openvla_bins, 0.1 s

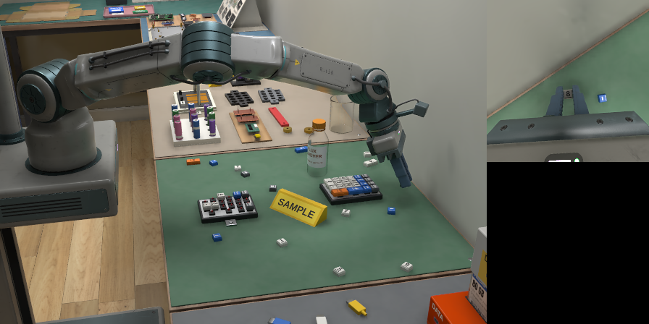R 350 37 1283, 42 87 26, -32 42 -85, 16. Base. Camera 652, -2 -90 -44

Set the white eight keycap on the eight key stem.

108 128 126 128 123 125 25 128 128 128
